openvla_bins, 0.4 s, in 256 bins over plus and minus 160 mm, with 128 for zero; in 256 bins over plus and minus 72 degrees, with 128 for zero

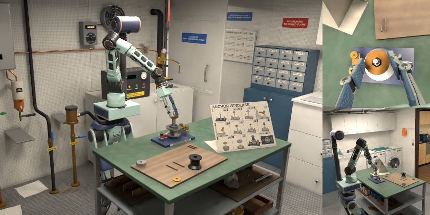R 81 36 2025, 39 92 -3, -57 21 -79, 55. Base. Camera 1640, 3 -96 -28

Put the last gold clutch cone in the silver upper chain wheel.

128 153 135 128 128 128 84 128 128 128
